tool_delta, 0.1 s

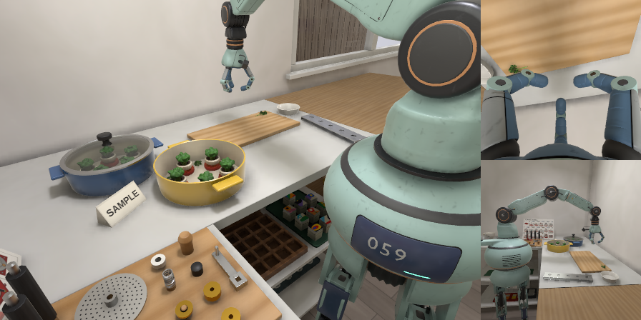R -32 243 991, -6 99 9, -99 -7 11, 43, tips 0 -30 133, 25 15 133, -25 14 133. Base. Camera 395, -2 48 88, 100 4 0

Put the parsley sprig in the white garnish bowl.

R461465503501498497501t500500500i500500500m500500500 B500500500
